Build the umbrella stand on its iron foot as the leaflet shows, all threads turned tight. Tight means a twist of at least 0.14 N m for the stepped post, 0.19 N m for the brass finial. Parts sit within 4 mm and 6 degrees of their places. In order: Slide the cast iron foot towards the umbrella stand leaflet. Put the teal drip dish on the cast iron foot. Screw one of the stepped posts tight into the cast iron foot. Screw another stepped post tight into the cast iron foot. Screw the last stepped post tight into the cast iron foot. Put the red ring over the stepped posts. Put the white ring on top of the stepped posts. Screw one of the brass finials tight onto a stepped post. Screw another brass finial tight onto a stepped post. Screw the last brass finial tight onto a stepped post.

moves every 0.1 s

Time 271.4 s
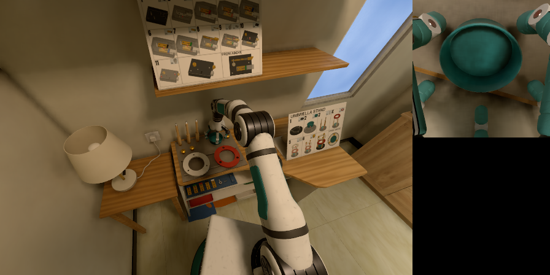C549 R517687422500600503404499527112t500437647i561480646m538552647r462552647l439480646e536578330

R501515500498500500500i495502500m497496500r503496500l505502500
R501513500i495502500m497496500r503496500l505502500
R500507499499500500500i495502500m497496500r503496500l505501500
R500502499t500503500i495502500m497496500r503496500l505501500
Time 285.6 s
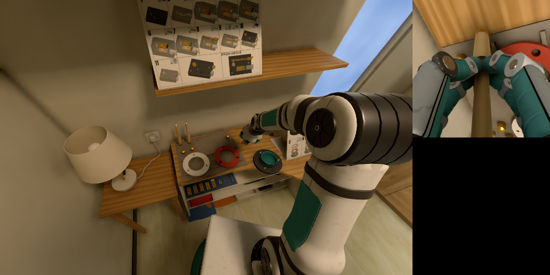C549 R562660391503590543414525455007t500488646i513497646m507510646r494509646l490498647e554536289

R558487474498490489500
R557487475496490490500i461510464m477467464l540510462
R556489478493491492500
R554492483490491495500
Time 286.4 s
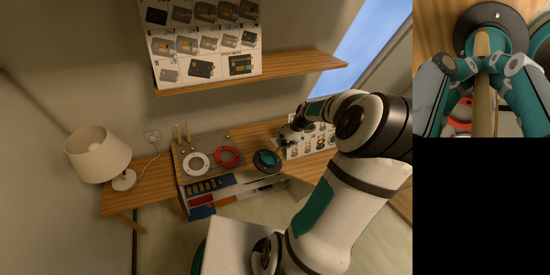C549 R606655379502599512434510425007t500488646i513497646m507509646r494509646l490497647e568538290

R529501499486494503500
R517500499491497502500
R508499499
hold
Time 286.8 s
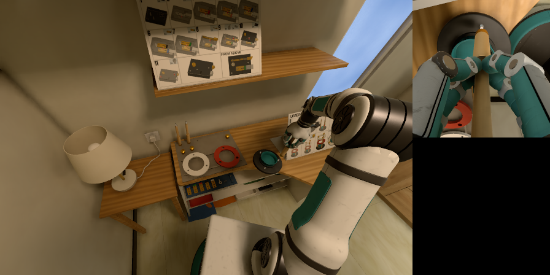C549 R613656378499600500437500422007t500488646i513497646m507509646r494509646l490497647e574544297

R500498499500500499500
R499499499
hold
R500501499
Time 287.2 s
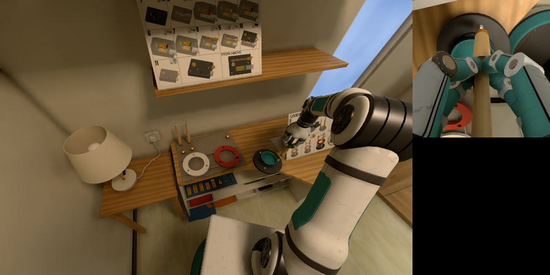C549 R613656378500600500437500422007t500488646i513497646m507509646r494509646l490497647e574544298

R500505499
R499511499
R498518499
R498520499
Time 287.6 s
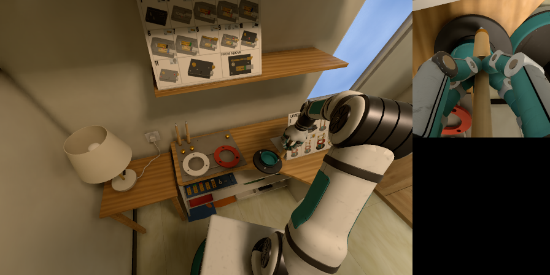C549 R612662378500600500437500422007t500488646i513497646m507509646r494509646l490497647e574545299

R499514499
R500507499
Ri460509464l540511461
hold
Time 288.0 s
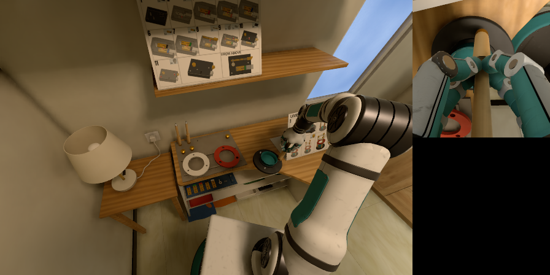C549 R612666378500600500437500422007t500488646i512496647m507509646r494509646l490497647e575547301

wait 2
R500500500
R500501500
R501502499
R501503499
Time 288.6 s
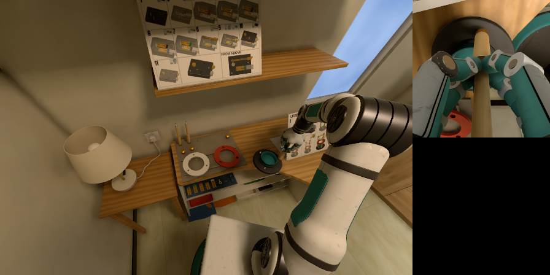C549 R612666378500600500437500422007t500488646i512496647m507509646r494509646l490497647e575547301

R500504499
R500504499
R500503499
hold
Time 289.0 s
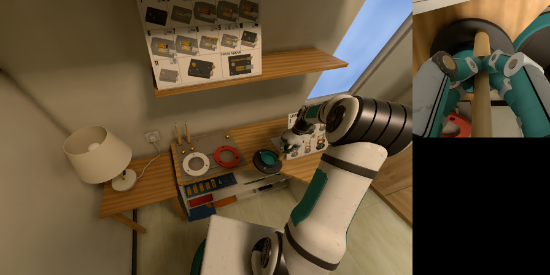C549 R612668378500600500437500422007t500488646i512496646m507509646r494509646l490497647e576548302

hold
R500500499500522500500m478467464l541510461
R500500499500544500500
R500500499500552500500
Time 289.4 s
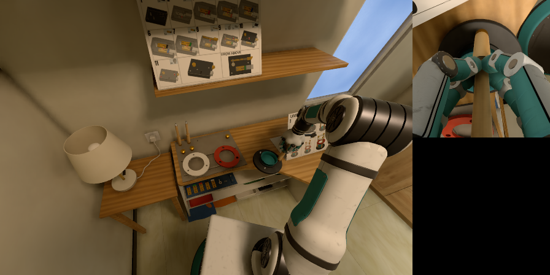C549 R612668378500600500416500446007t500488646i512496647m507509646r494509646l490497647e576548302

R500500499500552500500
R500500498500553500500
R500500498500553500500
R499500498499553500500
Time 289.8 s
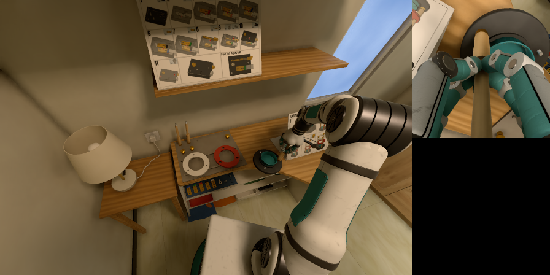C549 R612668378500600501402500522007t500488646i512496647m507509646r494508646l490497647e576548302

R499499498499553500500
R499499498500552500500
R499499498500552500500
R499499498500553501500
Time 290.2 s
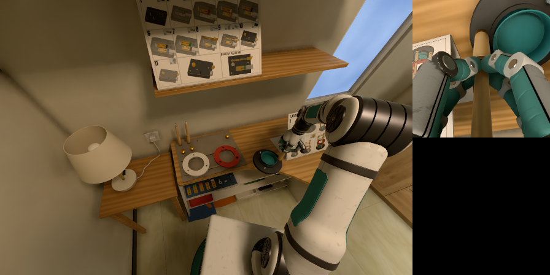C549 R612668378500600500447500585007t500488646i512496646m507509646r494508646l490497647e575548302

R498499498500553501500
R498499498500553500500
R498499499500553501500
R498499499500552501500
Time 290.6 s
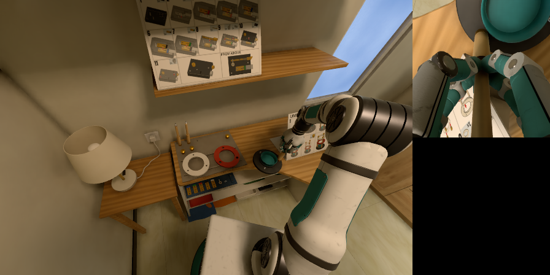C549 R612668378500600500524500597007t500488646i512496646m507509646r494508646l490497647e575548302

R498499499500552501500
R498499499500553501500
R498499499500553501500
R498499500500553500500t501530477i461511464m478467465r521469466l541509460
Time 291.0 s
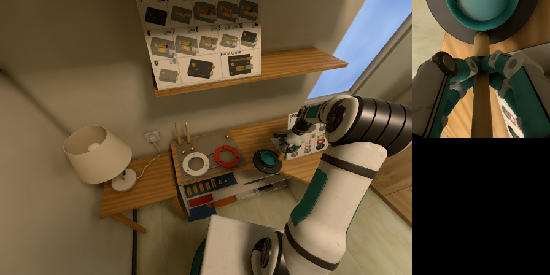C549 R613668378500600500586500551007t500488646i512496646m507509646r494509646l490497647e576548302

R498499500500553500500
R498499500501552500500
R498499500501552500500
R498499500501553501500
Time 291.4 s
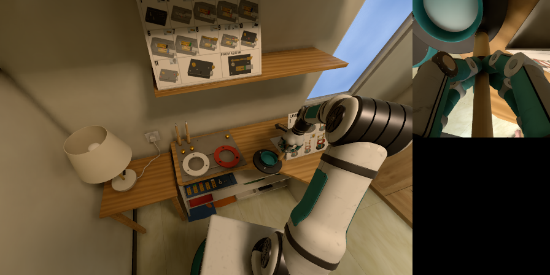C549 R612669378500600500597500475007t500488646i512496646m507509646r494508646l490497647e576548303

R499499500501553500500
R499499500500553500500
R499499500501553500500
R499499500501553500500
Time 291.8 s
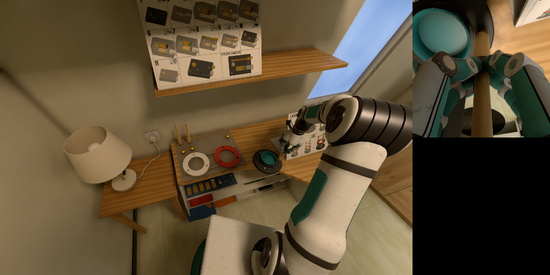C549 R612669378500600500549500413007t500488646i513496646m507509646r494508646l490497647e576548302

R499499500500552500500
R500499500500552500500t501528478i462510466m479468467r521470468l539510463
R500497500501539500500t500515491i479505487m488483487r511484487l522506485
R501495499501517500500t500501500i499500500m499500500r500499500l501500500
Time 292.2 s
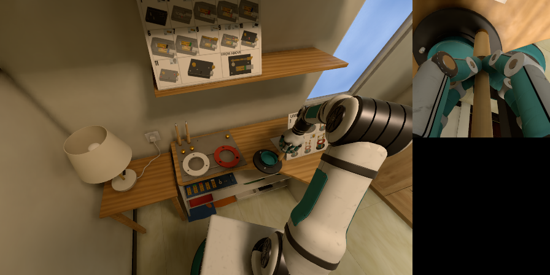C549 R612668378499600500480500402007t500488646i513496647m507509647r494509646l490497647e576548302

R501495499500490499500t500499500i501500500m500501500r499500500l500499500
R501495499500465499500m500500499r500500499l500499499
R501496499500451500500t500500499i500500499m501500499l501500499
R501498499500448500500t500499499i501500499r500501499l500500499
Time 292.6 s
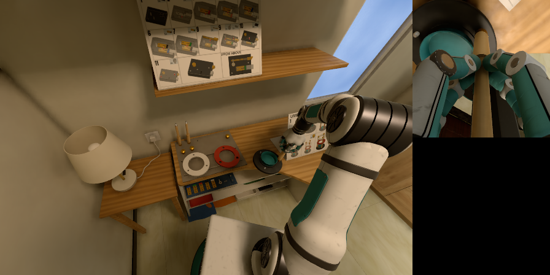C549 R613667378500600500521500402012t500485647i515496647m508512647r492510647l487495648e576548302

R500500499500447500500t500495499i504498499m503503499r498504499l496499499
R500500499500447500500t500490499i508497499m506507499r495508499l490498498
R500499499500447500500t500492500i507497500m505507500r495508500l489497499
R500499499500448500500t500496501i504498501r496505501l493498500
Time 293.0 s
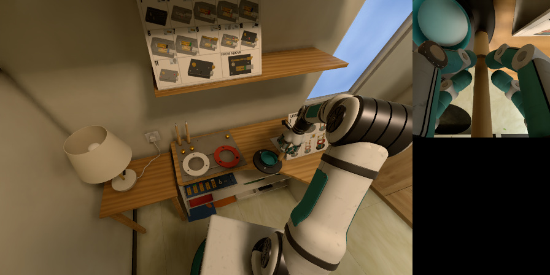C549 R612667378500600500585500447027t500477646i520494646m513517646r488516646l480494646e576548302

R500499499500448501500m501502501l498499501
R500499499500447501500
R501499499500447500500
R500499499501448500500
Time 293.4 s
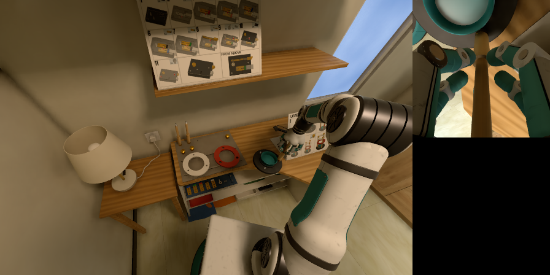C549 R613667378500600500597500523031t500477647i522493647m514519647r486518646l478493647e576548302

R500499499501448500500
R500499499500447500500
R500500499500447500500
R500500499500447500500
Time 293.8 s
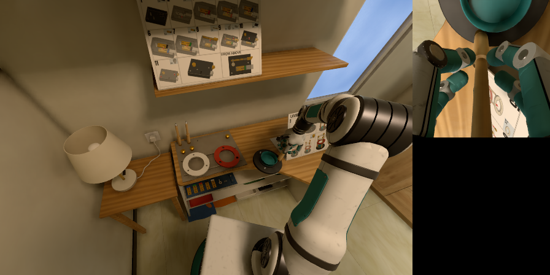C549 R612667378500600500552500585031t500477647i522493647m514519647r486518646l478493647e576548302

R500499499500447500500
R500499499500448500500
R500499499500448500500
R500499499500447499500
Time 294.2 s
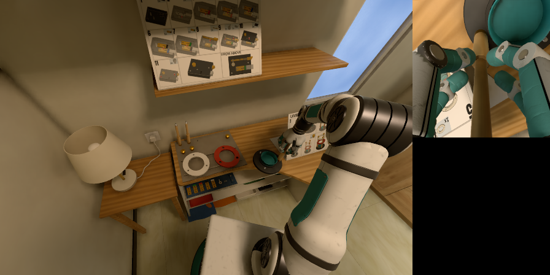C549 R612667378499600500476500597031t500477647i522493647m514519647r486518646l478493647e576548302

R500499499500447500500
R500499499500448500500
R501499499501448500500
R500499499501447500500
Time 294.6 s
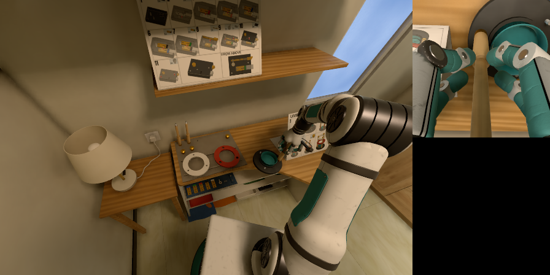C549 R613667378500600500414500550031t500477647i522493647m514519647r486518646l478493647e576548302

R500499499500447500500
R500499499500447500500t500504500i496501500m498497500r502498500l504501500
R500499499500448500500t500506500i495502500m497496500r503496500l505502500
R500499499500448500500t500506500i494502500m497496500l506502500
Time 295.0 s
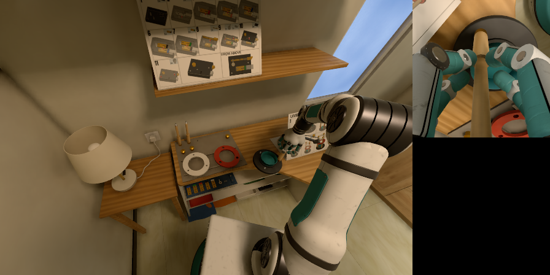C549 R612667378499600500404499474025t500480647i519494647m512517647r487517647l481493647e576548302

R500499499501447500500t500506500i494502500m496495500r503496500l506502500
R500499499501454500500t500506500i494502500m496495500r503496500l506502500
R500499499500474500500t500506499i494502499m496495499r503496500l506502499
Rt500506499i494502499m496495499r503496500l506502499
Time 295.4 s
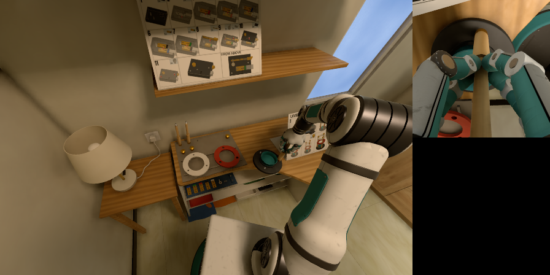C549 R612667378500600500437500422013t500486647i514496648m508512647r491512647l487495648e576548302

R500500499500499500500t500501499i498500499m499499499r503496500l502501499
Rt500503498i495501497m498497498r502498498l504502497
R500500499500507500500t500515491i479506486m488483487r512484487l521507486
R500499499500527500500t500526482i466511472m480472473r520473473l534511472
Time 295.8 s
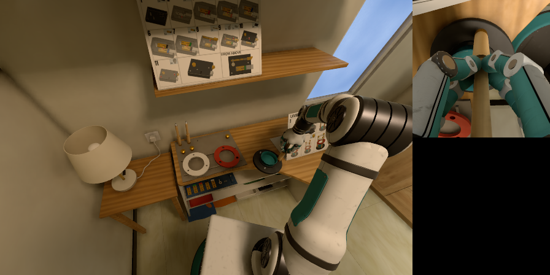C549 R613667378500600500435499424009t500488647i512496647m507510647r493510646l488496647e576548302

R500499499500544500500t500531477i460513463m476467464r523468465l540512463
R500498499500551500500i461513463
R500498499500553500500t500529477
R500498499500553500500
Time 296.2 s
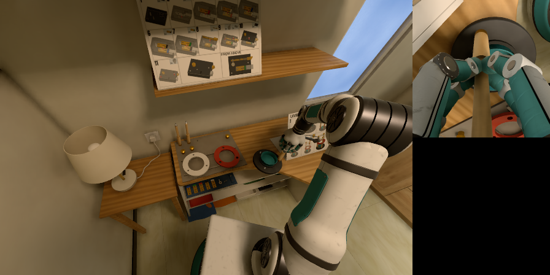C549 R613668378500600500401500486007t500489646i511497646m507510646r493510646l489497646e576548302

R499498499500553500500
R499498499500553500500
R500498499500552500500
R500498499500552500500
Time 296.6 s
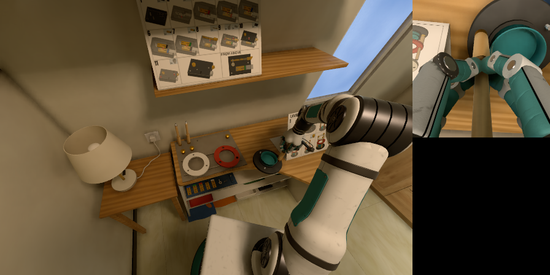C549 R613668378500600500421500561007t500489646i511496646m507510646r493510646l489497646e576548302

R500498499500553500500
R500498499500553500500
R500498499500553500500
R500498499500553500500
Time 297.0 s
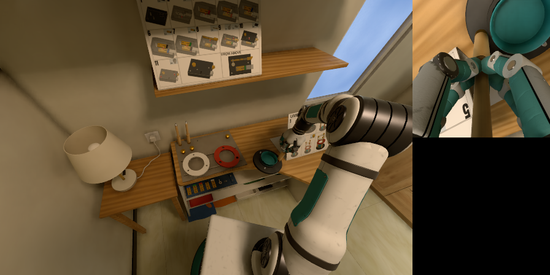C549 R613668378500600500488500599007t500489646i511497646m507510646r493510646l489497646e576548302

R500498499500553500500i462513464r521468465l538511464
R500498499500552500500
R500497499500552500500
R500497499500553500500
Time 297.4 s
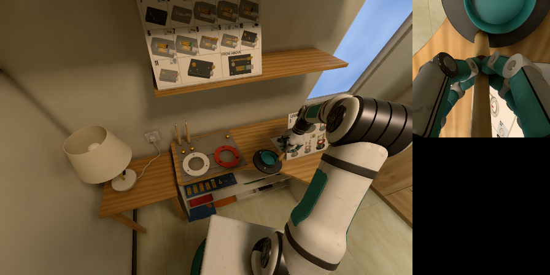C549 R612668378500600500562500578007t500489646i511497646m507510646r493510646l489497646e576548302

R500497499501553500500
R500497499501553500500
R501497499500553500500
R501497499500553500500
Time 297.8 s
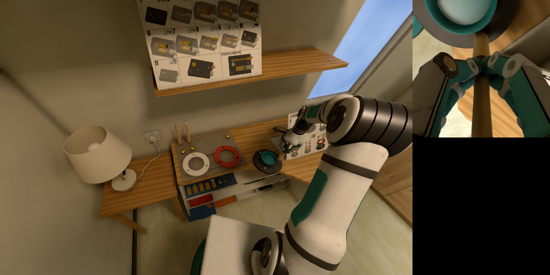C549 R612668378500600500600500510007t500489646i511496646m507510646r493510646l489496646e576548302

R500497499500552500500
R500497499500552500500
R500497499500553500500
R500497499500553500500
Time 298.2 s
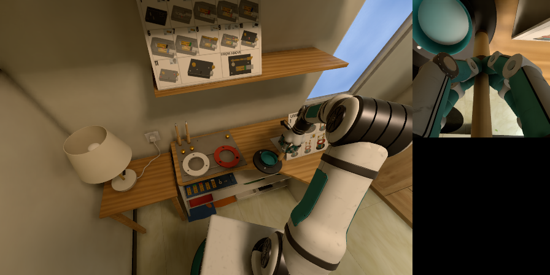C549 R612668378500600500577500436007t500489646i511497646m507510646r493510646l489496646e576548302

R500497498500553500500
R500497498500553500500
R500497498500552500500
R500497498500551500500t500525482i466512471m480471471r518471472l534510471
